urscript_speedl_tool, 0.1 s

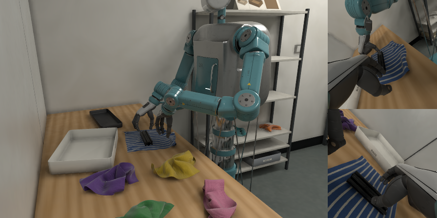R -110 469 1238, -1 100 -1, -95 -1 -31, 51, tips 15 14 125, 21 80 125, 4 80 125. L -5 441 1089, 0 100 0, 53 0 -85, 35, tips 15 -22 124, 21 -72 125, 4 -72 125. Base. Camera 532, -1 29 96, 100 2 0

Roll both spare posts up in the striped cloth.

speedl(in_tool([-0.047, 0.015, -0.032, 0.01, -0.02, -0.57]), a=5) # right
rq_move(127) # right
set_thumb([0.000, 0.000, 0.000]) # right
set_index([0.000, 0.000, 0.000]) # right
set_middle([0.000, 0.000, 0.000]) # right
speedl(in_tool([-0.053, -0.033, 0.004, -0.01, 0.01, 0.05]), a=5) # left
rq_move(159) # left
set_thumb([-0.001, 0.010, 0.001]) # left
set_index([0.000, -0.011, 0.001]) # left
set_middle([0.000, 0.000, 0.000]) # left
set_base([0.000, 0.000, 0.00])
